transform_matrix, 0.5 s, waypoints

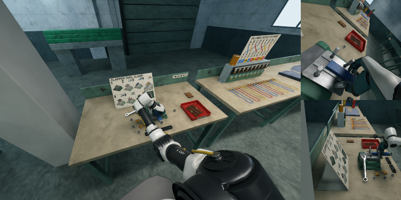R 493 -392 953, 0 2 -100, -25 -97 -2, 38, tips 15 21 124, 23 73 125, 6 73 126, -10 41 58, -22 40 54. Base. Camera 64 -49 1568, 65 -41 -65, -53 -85 0
matrix: 0.968 -0.252 -0.003 0.493 -0.252 -0.968 0.023 -0.392 -0.009 -0.021 -1.000 0.953; gripper: 0.038; thumb: 0.015 0.021 0.124; index: 0.023 0.073 0.125; middle: 0.006 0.073 0.126; ring: -0.010 0.041 0.058; little: -0.022 0.040 0.054
base: 0.000 0.000 0.000

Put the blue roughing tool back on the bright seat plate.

matrix: 0.968 -0.252 -0.006 0.485 -0.252 -0.968 0.020 -0.389 -0.011 -0.018 -1.000 0.955; gripper: 0.037; thumb: 0.015 0.020 0.124; index: 0.024 0.073 0.125; middle: 0.006 0.073 0.125; ring: -0.010 0.040 0.063; little: -0.022 0.039 0.058
